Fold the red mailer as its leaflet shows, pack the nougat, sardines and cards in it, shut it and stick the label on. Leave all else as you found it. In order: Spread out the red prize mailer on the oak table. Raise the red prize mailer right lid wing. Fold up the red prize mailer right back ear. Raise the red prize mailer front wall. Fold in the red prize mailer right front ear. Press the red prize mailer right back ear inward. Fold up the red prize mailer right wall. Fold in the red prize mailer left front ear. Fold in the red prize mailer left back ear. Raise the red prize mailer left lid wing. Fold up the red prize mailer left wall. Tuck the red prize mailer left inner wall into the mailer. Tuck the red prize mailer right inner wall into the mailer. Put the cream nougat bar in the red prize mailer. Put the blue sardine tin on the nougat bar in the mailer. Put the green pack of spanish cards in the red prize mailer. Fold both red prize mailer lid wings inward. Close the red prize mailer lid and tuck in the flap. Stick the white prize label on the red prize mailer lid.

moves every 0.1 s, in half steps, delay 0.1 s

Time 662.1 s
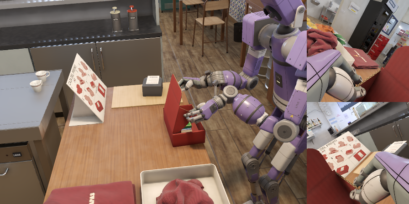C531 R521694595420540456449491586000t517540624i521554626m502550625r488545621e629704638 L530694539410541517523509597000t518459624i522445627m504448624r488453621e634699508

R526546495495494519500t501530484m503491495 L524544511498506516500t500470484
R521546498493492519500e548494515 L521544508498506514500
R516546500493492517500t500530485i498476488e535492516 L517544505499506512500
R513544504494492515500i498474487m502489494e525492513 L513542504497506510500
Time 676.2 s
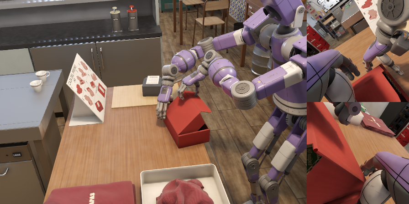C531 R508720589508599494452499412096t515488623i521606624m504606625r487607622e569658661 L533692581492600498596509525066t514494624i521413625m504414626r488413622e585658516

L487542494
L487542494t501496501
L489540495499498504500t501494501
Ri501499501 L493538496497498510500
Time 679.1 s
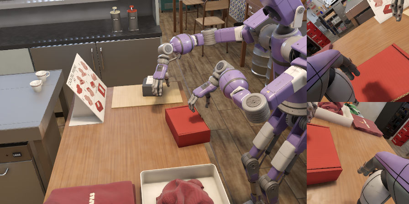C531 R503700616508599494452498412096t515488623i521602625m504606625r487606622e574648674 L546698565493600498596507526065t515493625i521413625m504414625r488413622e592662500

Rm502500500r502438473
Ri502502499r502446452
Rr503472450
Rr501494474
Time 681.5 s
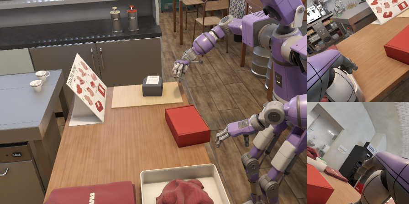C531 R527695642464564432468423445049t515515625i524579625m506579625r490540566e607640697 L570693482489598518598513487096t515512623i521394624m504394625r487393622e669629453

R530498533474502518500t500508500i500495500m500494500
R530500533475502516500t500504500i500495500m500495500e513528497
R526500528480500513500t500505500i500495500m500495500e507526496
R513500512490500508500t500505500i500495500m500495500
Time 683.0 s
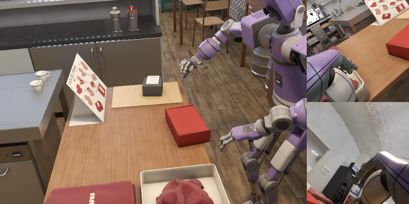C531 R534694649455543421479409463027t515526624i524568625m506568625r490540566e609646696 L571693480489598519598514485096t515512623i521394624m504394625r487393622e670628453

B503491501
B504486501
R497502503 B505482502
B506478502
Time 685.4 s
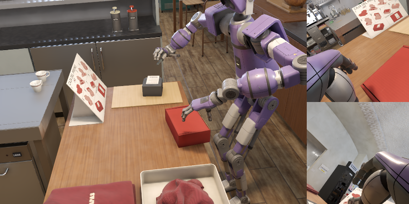C531 R495694702458542420480409462027t515526624i524568625m506568625r490540566e569646751 L539693534489598518598514489096t515512623i521394624m504394625r487393622e639628511

hold
hold
hold
R493546496
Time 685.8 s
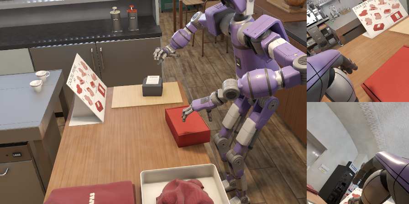C531 R496694702458542420481409462027t515526624i524568625m506568625r490540566e570646751 L539693533488598518598514489096t515512623i521394624m504394625r487393622e639628511

R485590487500498500500
R483600474498498499500
R481574469
R481544467
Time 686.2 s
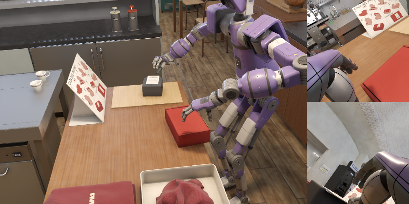C531 R493711697459542419481409463027t515526624i524568625m506568625r490540566e568666742 L539693533488598518598514489096t515512623i521394624m504394625r487393622e639628511

R481522467
R485508468
R486502470
R491500482
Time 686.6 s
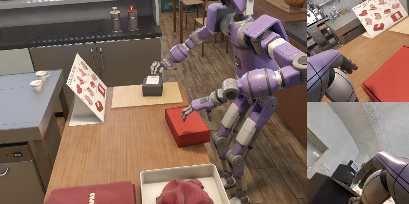C531 R489714690459542419481409463027t515526624i524568625m506568625r490540566e566670738 L539693533488598518598514489096t515512623i521394624m504394625r487393622e639628511

hold
R500500500
Rt500503500i500497500m500497500
Rt500505500i500495500m500495500
Rt500505500i500495500m500495500
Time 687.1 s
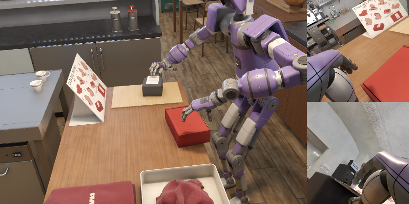C531 R489714689459542419481409463022t515528625i524565625m506565626r490540566e565670738 L539693533488598518598514489096t515512623i521394624m504394625r487393622e639628511

Rt500505500i500495500m500495500
Rt500505500i500495500m500495500
Rt500505500i500495500m500495500
Rt500505500i500494500m500494500
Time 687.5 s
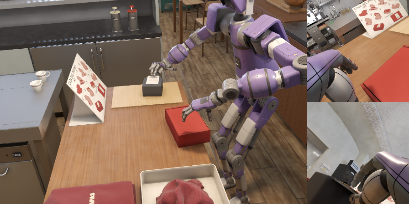C531 R489714689459542419481409463009t515534625i524559626m506559626r490540566e565670738 L539693533488598518598514489096t515512623i521394624m504394625r487393622e639628511

Rt500505500i500494500m500494500
Rt500505500i500494500m500494500
Rt500505500i500495500m500495500
Rt500505498i499497498m500497498
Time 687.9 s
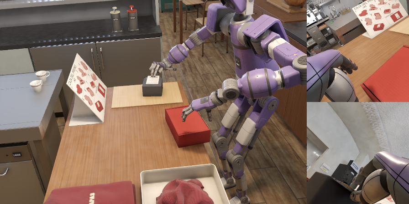C531 R489714690459542419481409463001t515538625i524553626m506553626r490540566e565670738 L539693533488598518598514489096t515512623i521394624m504394625r487393622e639628511

Rt501516493i498492496m499493495r500500498
Rt503525488i497488494m499488492r500500497
Rt503526488i496486494m499486492
R500500500t503524489r500500497
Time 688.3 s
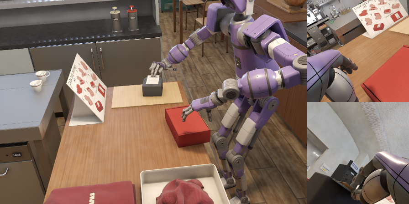C531 R489713689459542419481409463000t516541623i524552625m508554625r490540564e565670738 L539693533488598518598514489096t515512623i521394624m504394625r487393622e639628511

R501486498m497485492r500500497
R501470496
R499456496r500501497
R497450497
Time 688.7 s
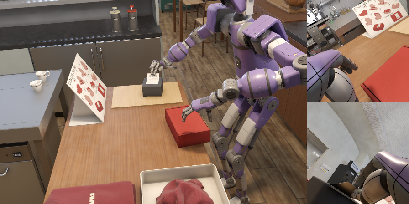C531 R489708689459542419481409463000t514542623i521552625m504552625r490540560e567666741 L539693533488598519598514489096t515512623i521394624m504394625r487393622e639628511

R498442493500498500500
R501436492i499487494m501488494r500501497
R501432492
R501438492
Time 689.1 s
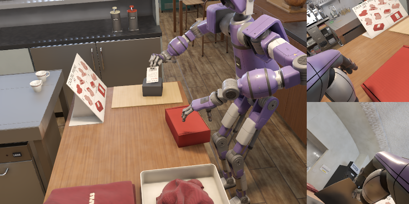C531 R489695687459542419481409462000t515542623i523551625m508552625r490542557e568656747 L539693533488598518598514489096t515512623i521394624m504394625r487393622e639628511

R500462494m497487492r500501499
hold
hold
hold
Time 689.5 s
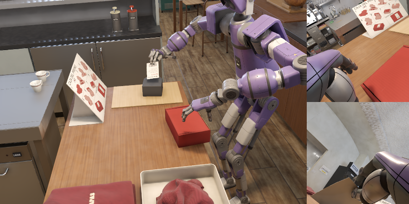C531 R488690686459542419481409462000t515542623i524551625m506552625r490543556e568652749 L539693533488598518598514489096t515512623i521394624m504394625r487393622e639628511

Re494490500
Re485480502
Re483476501
Re485480500
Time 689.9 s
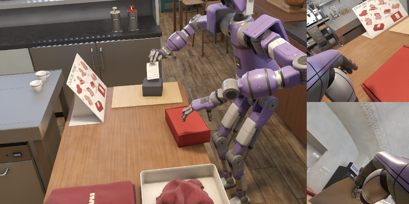C531 R489691686459542419481409462000t515542623i524551625m506552625r490543556e565649749 L539693533489598519598514489096t515512623i521394624m504394625r487393622e639628511

Re485480500
hold
Re488486498
Re486482498
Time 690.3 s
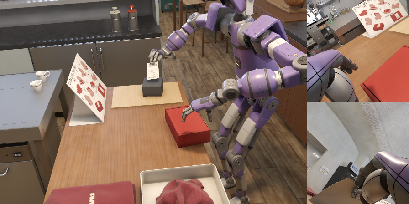C531 R489690686460542419481409462000t515542623i524551625m506552625r490543556e563645749 L539693533488598518598514489096t515512623i521394624m504394625r487393622e639628511

R499498502
Re490488499
R503500490499502502500
R510500449501514511500
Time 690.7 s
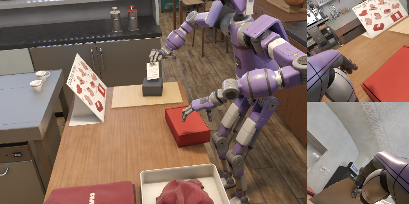C531 R489690686459541419482409463000t515542623i524551625m506552625r490543556e561643748 L539693533488598518598514489096t515512623i521394624m504394625r487393622e639628511

R522506404501524517500
R527506383499528523500
R524504384499528523500e491546482
R524506386499528523500e488560473
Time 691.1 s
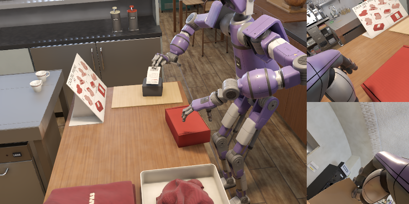C531 R492691664439534429488407466000t515542623i524551625m506552625r490543556e560649747 L539693533488598518598514489096t515512623i521394624m504394625r487393622e639628511

R524506384502528521500
R524504384503530518500
R523504388502530513500
R521504393503530509500
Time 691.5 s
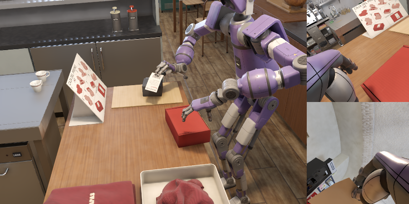C531 R497691640421526444493406468000t515542623i524551625m506552625r490543556e559667737 L539693533488598518598514489096t515512623i521394624m504394625r487393622e639628511

R521504393503532503500e507596418
R521502395505532497500e511594407
R521500395504532493500e517590394
R520502397506532489500e523584381
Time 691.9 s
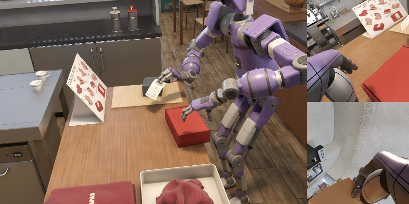C531 R501692619411528464484407468000t515542623i524551625m506552625r490543556e562687717 L539693533489598518598514489096t515512623i521394624m504394625r487393622e639628511

R517498400504532487500e525572369
R517500399505532485500e529560356
R517500399504532487500e526542351
R517500399504530487500e520522349
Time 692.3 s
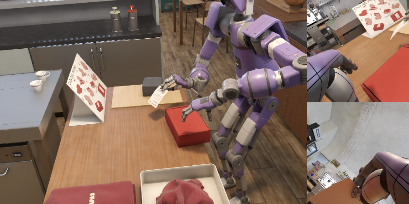C531 R504692599408537486468410471000t515542623i524551625m506552625r490543556e567700688 L539693533488598518598514489096t515512623i521394624m504394625r487393622e639628511

R517500407504528487500e519508359
R509498444502518492500
R504500480
hold
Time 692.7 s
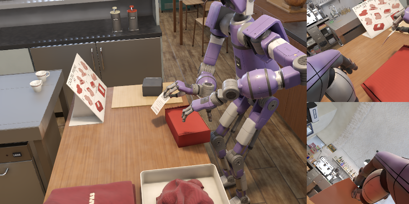C531 R506693586410543500459413475000t515542623i524551625m506552625r490543556e570701669 L539693533488598519598514489096t515512623i521394624m504394625r487393622e639628511

hold
B500501500
B498504498
B494509494
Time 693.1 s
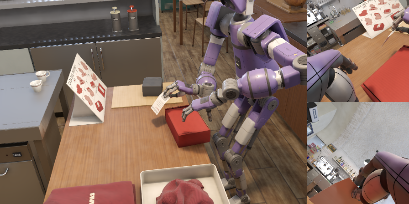C531 R506693586410543499459412475000t515542623i524551625m506552625r490543556e570701668 L539693533489598518598514489096t515512623i521394624m504394625r487393622e639628510

B489515489
B486521486
B482527483
B480531480
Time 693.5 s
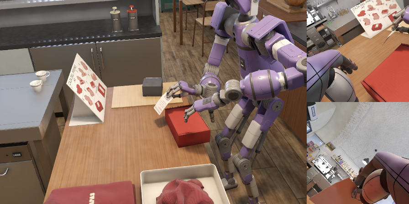C531 R512693585410543502458412476000t515542623i524551625m506552625r490543556e579701664 L543693530489598519598514485096t515512623i521394624m504394625r487393622e642628503

B478535477
B477536476
B476537476
Rt504523489m499486491 B476536476
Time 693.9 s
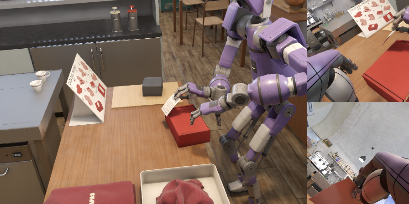C531 R522693580410543509456412479000t515542623i524551625m506552625r490543556e595701655 L550693523491598520597514478096t515512623i521394624m504394625r487393622e646628490

B476536476
B478534478
Rm501488493 B480531480
B483526483
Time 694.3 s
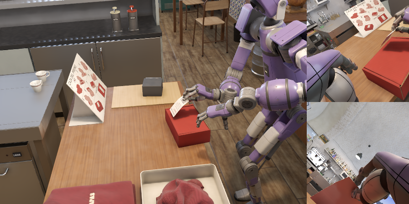C531 R532693575411543515455412482000t516542623i524552625m505551624r490543556e609701645 L556693517492598520595514472096t515512623i521394624m504394625r487393622e650628478

B486521486
Rt501522490 B490515489
B494509494
R498500502
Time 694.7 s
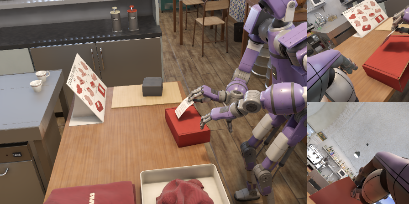C531 R537693573411543518455412484000t517542623i524552625m508551624r490543556e616701640 L558693513492598521594514469096t515512623i521394624m504394625r487393622e651628471

hold
hold
hold
hold
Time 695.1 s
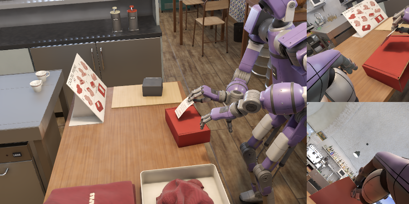C531 R536693573411543517455412484000t517542623i524552625m508551624r490543556e616701640 L558693514492598520594514469096t515512623i521394624m504394625r487393622e651628471

hold
hold
R508536503 L485498509490512495500
R516568504t500517493i497490496m497490494 L470496517481524490500
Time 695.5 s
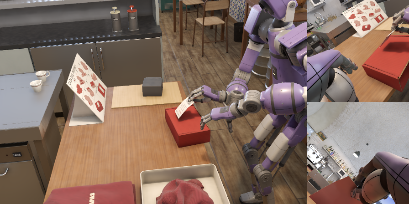C531 R537695573411543518455412484000t517542623i524552625m508551624r490543556e616701640 L557693514494598518593512466096t515512623i521394624m504394625r487393622e649629471

R518574504t499513495i497492497m497491495 L460494522475530487500
R512554503t499511496i498493497m497493496 L460494522475530487500
R510540503t499509497i498493497m498494497 L461494524477530488500
R508530501t499507497i499494497m499495497 L463496526477528490500
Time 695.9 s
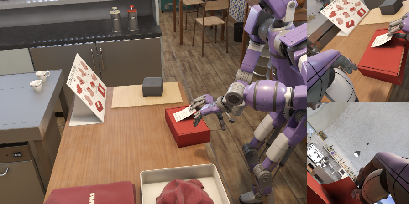C531 R540707574411543518455412484000t516541624i524552625m506551625r490543556e620702641 L550692518506600501584496445096t515512623i521394624m504394625r487393622e634636474

R504516500t499507498 L463500528481528492500
Rt499506498i499495498m499496498 L465506533485530492500
L468512537488530495500
Rt499506498i499496499m500497498 L470516541492530497500
